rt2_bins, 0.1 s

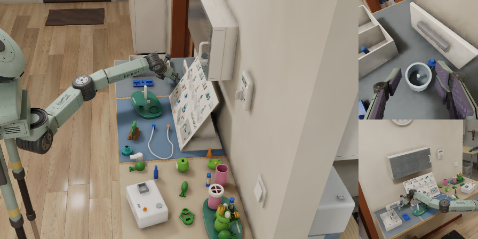R 911 506 47, 49 49 -72, 71 -71 0, 58. Base. Camera 423 -1437 1333, 21 76 -62, 97 -24 4

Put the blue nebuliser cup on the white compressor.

0 128 128 128 128 128 128 179 128 128 128
